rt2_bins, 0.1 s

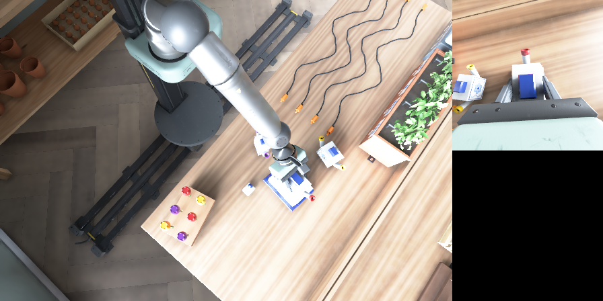R 701 -120 116, 59 -10 -80, -16 -99 0, 56. Base. Camera 633 -375 1038, -18 20 -96, 77 64 -1

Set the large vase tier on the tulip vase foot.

0 128 128 126 128 128 128 149 128 128 128
